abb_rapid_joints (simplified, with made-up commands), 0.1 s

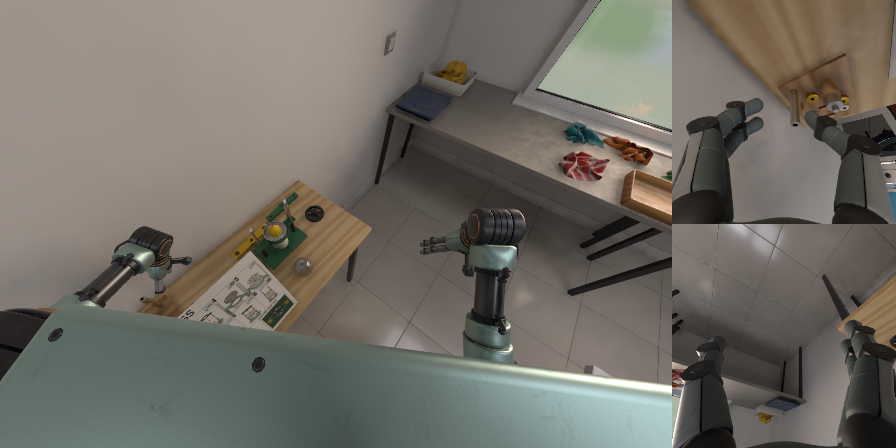R joints 0 7 126 0 -110 -89, 437 -282 313, 27 -11 -96, 1 99 -11, 126, tips 0 -75 146, 12 74 147, -12 74 147. L joints -18 51 89 28 -82 28, 292 608 163, -16 39 -90, -92 -39 0, 46, tips 0 32 145, 12 -31 147, -12 -31 146. Torso joints 945. Base. Camera 121 10 892, 53 6 -85, 12 -99 0
T_ROB_R: MoveAbsJ [-0.3,7.2,126.5,0.5,-110.3,-88.9], v10, fine, tool0;
T_ROB_R: g_MoveTo 126.1;
T_ROB_R: Set_thumb [0.0,-74.9,145.6];
T_ROB_R: Set_index [11.5,73.7,146.7];
T_ROB_R: Set_middle [-11.5,73.7,146.7];
T_ROB_L: MoveAbsJ [-18.3,51.4,89.2,27.9,-81.8,27.8], v10, fine, tool0;
T_ROB_L: g_MoveTo 45.8;
T_ROB_L: Set_thumb [0.0,32.1,145.1];
T_ROB_L: Set_index [11.5,-30.6,146.5];
T_ROB_L: Set_middle [-11.5,-31.0,146.2];
Set_torso [945.0];
Set_base [0.0,0.0,0.0];

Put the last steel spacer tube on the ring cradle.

T_ROB_R: MoveAbsJ [-0.2,7.1,126.4,0.4,-110.3,-89.0], v10, fine, tool0;
T_ROB_R: Set_index [11.5,73.6,146.8];
T_ROB_R: Set_middle [-11.5,73.6,146.8];
T_ROB_L: MoveAbsJ [-24.8,56.8,85.5,33.6,-72.9,28.0], v400, fine, tool0;
T_ROB_L: g_MoveTo 46.0;
T_ROB_L: Set_thumb [0.0,32.2,145.0];
T_ROB_L: Set_index [11.5,-30.7,146.4];
T_ROB_L: Set_middle [-11.5,-31.6,145.9];
Set_base [0.1,0.0,0.0];
